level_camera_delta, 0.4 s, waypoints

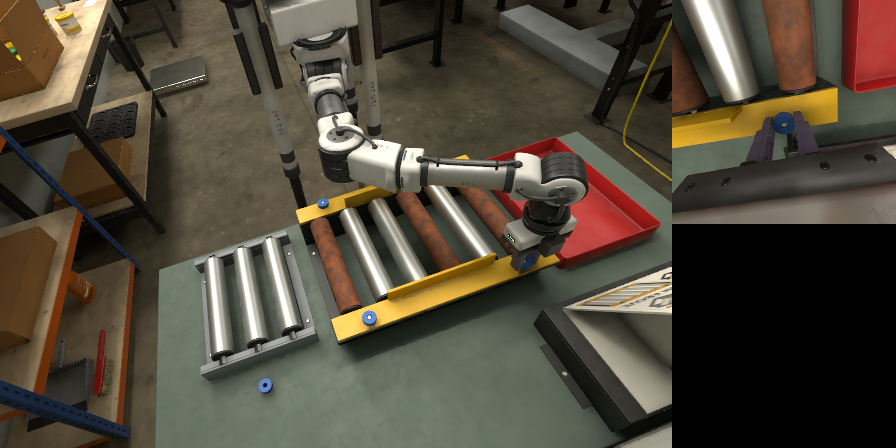R 283 656 413, 0 100 0, 94 0 33, 26. Base. Camera 768, -11 76 64, 99 15 0

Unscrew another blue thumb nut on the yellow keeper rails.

R501500500501385499492
